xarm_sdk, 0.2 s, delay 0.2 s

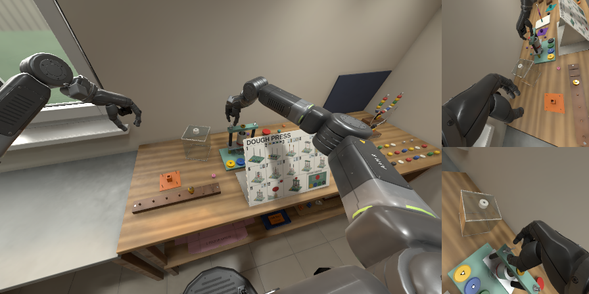R 665 -236 230, 1 0 -100, 94 34 1, 15, tips 15 26 124, 15 68 125, 6 43 70, -10 42 62, -21 39 56. L 588 176 333, 0 0 -100, -58 82 0, 27, tips 15 -26 125, 24 -68 125, 6 -68 125, -10 -40 66, -21 -39 59. Base. Head -15 42. Camera 78 -22 633, 71 -19 -68, -26 -97 0
right.set_servo_cartesian([665.1, -236.0, 230.5, 179.5, 0.2, 110.0])
right.set_gripper_position(130)
right.move_thumb(14.8, 25.9, 124.2)
right.move_index(14.8, 68.0, 125.1)
right.move_middle(6.4, 43.3, 70.1)
right.move_ring(-9.6, 41.6, 62.3)
right.move_little(-21.3, 38.9, 55.8)
left.set_servo_cartesian([587.6, 175.7, 332.9, -179.9, -0.1, -144.8])
left.set_gripper_position(239)
left.move_thumb(14.5, -25.9, 124.9)
left.move_index(23.6, -67.6, 125.4)
left.move_middle(5.9, -68.3, 124.9)
left.move_ring(-10.2, -40.0, 66.0)
left.move_little(-21.2, -39.3, 59.3)
base.move(0.0, 0.0, 0.0)
head.move(-15.0, 42.1)

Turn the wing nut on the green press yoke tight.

right.set_servo_cartesian([678.8, -230.1, 235.7, 170.5, 0.1, 110.0])
right.set_gripper_position(136)
right.move_thumb(15.0, 25.6, 124.2)
right.move_index(14.7, 66.9, 125.0)
right.move_middle(6.2, 43.7, 73.7)
right.move_ring(-9.8, 41.6, 64.6)
right.move_little(-20.7, 38.5, 58.6)
left.set_servo_cartesian([587.5, 175.6, 332.9, -179.9, -0.1, -144.8])
left.move_thumb(14.6, -26.0, 124.9)
left.move_index(23.7, -67.5, 125.4)
left.move_middle(5.9, -68.4, 124.9)
left.move_ring(-10.3, -39.9, 66.0)
left.move_little(-21.5, -39.3, 58.6)
base.move(-0.1, 0.0, 0.0)
